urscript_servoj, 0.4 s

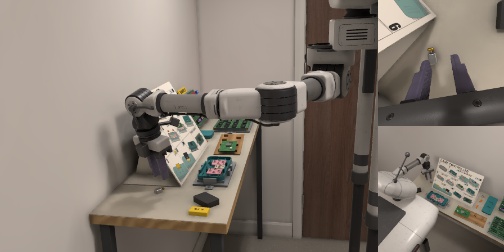R joints -73 90 92 87 78 92 107, 713 240 67, -11 -19 -98, -86 52 0, 30. Torso joints 675. Base. Camera 328 1249 483, 27 -93 -25, -96 -26 -6
servoj([-1.2698, 1.5771, 1.6025, 1.5129, 1.3533, 1.6057, 1.8710])
rq_move(186)
set_torso([0.675])
set_base([0.000, 0.000, 0.0000])

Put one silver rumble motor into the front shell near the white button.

servoj([-1.2076, 1.5717, 1.6061, 1.4249, 1.3608, 1.6074, 1.9105])
set_base([0.000, 0.000, 0.0001])
